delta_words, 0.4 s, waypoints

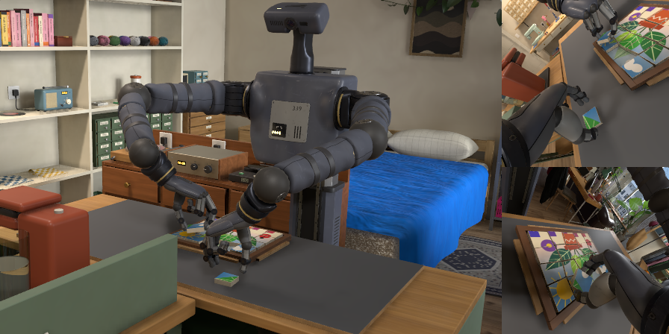R -124 479 1473, 13 99 -7, 99 -12 9, 37, tips 15 21 124, 24 73 125, 6 73 125, -10 42 56, -22 42 51. L -33 490 1243, 0 100 1, 87 0 -49, 56, tips 15 -11 124, 24 -82 125, 7 -82 125, -10 -40 66, -22 -39 60. Base. Camera 540, 1 22 98, 100 -3 0

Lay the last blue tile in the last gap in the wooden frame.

R right 71 down 4 near 47 tipaway 3 cw 32 tipright 5 close 15t501515497i500492499m500492498r500500500l500500500 L down 2 near 7 tipnear 1 ccw 3 open 1t500500500i500499500m500499500l500500499 B500500500
